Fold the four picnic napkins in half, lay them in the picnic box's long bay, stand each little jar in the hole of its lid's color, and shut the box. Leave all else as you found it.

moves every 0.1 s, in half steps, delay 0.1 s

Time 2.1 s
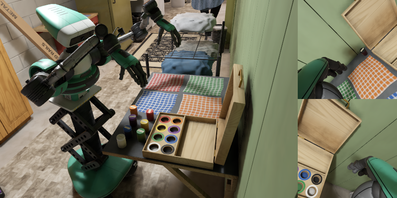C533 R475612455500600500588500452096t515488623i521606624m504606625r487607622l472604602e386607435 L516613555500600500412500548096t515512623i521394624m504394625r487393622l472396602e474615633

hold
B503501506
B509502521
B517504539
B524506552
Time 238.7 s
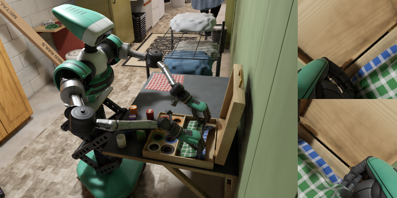C533 R541699437526597500596474488000t516541623i521556625m504556625r488551622l473553609e424637423 L555698483522596485414526544000t516458622i520443624m504442625r487446622l472444609e497646583

R515506496 L512506497
R513506496 L512506497
R513506496 L512506497
R512506497 L510504497
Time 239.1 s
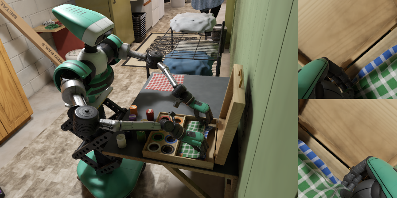C533 R545700436526597500596475488000t516541623i521556625m504556625r488551622l473553609e427638424 L558700482521596485414526544000t516458622i520443624m504442625r487446622l472444609e497647581

R508504498 L508502498
hold
hold
R500498500
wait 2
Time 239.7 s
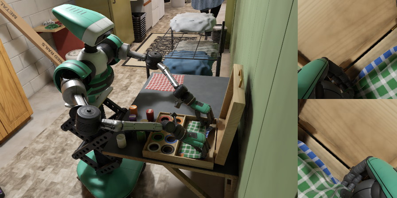C533 R546701436526597500596474488000t516541623i521556625m504556625r488551622l473553609e429639425 L559701482522596485414526544000t516458622i520443624m504442625r487446622l472444609e496647579

R500498500499500498500 L500498500499500498500e502494501
R502498499499500496500t500505498 L502498499499500496500
R502498499500500492500t500503499i499496499m500499500r500502500l500502500 L502498499496500495500t500499500i500502500r500499500l500499500
R502496499500500492500t500497500i500501500m500502500r500506500l500506500 L502498499496500493500t500505501i500498500m500498500r500494500l500494500
R502496499500500492500t499492501i500505500m500505500r500507499l500507500 L502498499496500493500t499509502i501496501m500497500r500492500l500493500
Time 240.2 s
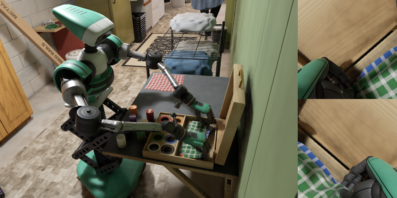C533 R547701436529596500595471488000t516541623i521556625m504556625r488551622l473553609e429639425 L560700482524596484415529543001t516458622i520443625m504442625r487446622l472444609e496647580

R504496499499500490500i500504500m500504500r500507500l500506500 L501496498496500493500t499509502i501495501m500496501l500494500
R504498499499500490500t500491501i500507500m500506500r500509500l500509500 L502498499495500491500t500508502i500495501m500495501r500494500l500494500
R504498499499500490500t500496501i500504501m500503501r500506500l500506500 L504498499495502491500i500497500m500497500r500497500l500497500
R506498498499500490500t500496500i500504500m500503500r500505500l500505500 L506498498495502491500t500503500i500497500m500497500r500497500l500497500
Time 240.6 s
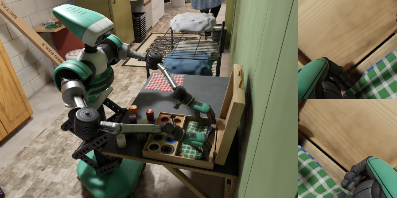C533 R548700436535594499593465489012t515533624i521560625m504561625r488560621l472562609e427641425 L560700481529594481416535542014t515468624i521439626m504438625r487438622l472436609e496648581

R508500498499500490500t500498500i500502500m500502500r500502500 L508498498495500491500
R510500497499500488500 L510500497495500489500m500499500
R510500497499502488500 L512500497495500489500
R510500497499500488500 L512500499495500489500
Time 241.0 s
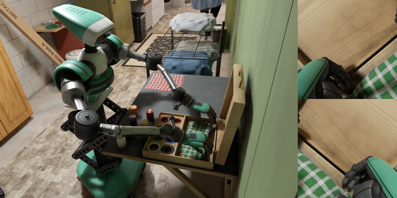C533 R550700435542591499590458489020t515529624i521564625m504564625r488565621l472567609e426645425 L562700481536591477419542542020t515470624i521436626m504436625r487435622l472434609e496650581

R510498497499500488500 L512500499495500489500
R508496498497500490500 L510498497495500491500
R504492499498500492500 L505492496496500495500
R500482500 L500484500
